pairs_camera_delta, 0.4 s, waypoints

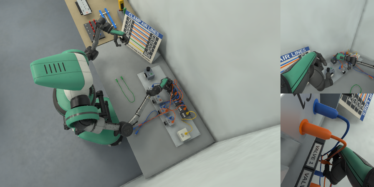R 266 -69 1456, 94 16 32, 7 -96 28, 1, tips 16 34 107, 19 56 108, 7 46 63, -10 43 55, -22 42 51. L -124 -345 1319, 26 87 42, -96 23 12, 12, tips 17 -28 106, 17 -67 108, 7 -44 74, -10 -40 66, -21 -39 59. Base. Camera 1425, 0 -37 -93

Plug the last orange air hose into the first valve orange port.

R: position x=+0 y=+0 z=+1 grip=-1 thumb thumb_x=+3 thumb_y=+15 thumb_z=-8 index index_x=+3 index_y=-14 index_z=-9 middle middle_x=+0 middle_y=+0 middle_z=-1 ring ring_x=+0 ring_y=+0 ring_z=+0 little little_x=+1 little_y=-1 little_z=+1 | L: position x=+0 y=+0 z=+0 grip=-1 thumb thumb_x=+0 thumb_y=+0 thumb_z=+0 index index_x=+0 index_y=+0 index_z=+0 middle middle_x=+0 middle_y=+0 middle_z=+0 ring ring_x=+0 ring_y=+0 ring_z=+0 little little_x=+1 little_y=-1 little_z=+0 | base forward=+0 left=+0 turn_left=+0.0
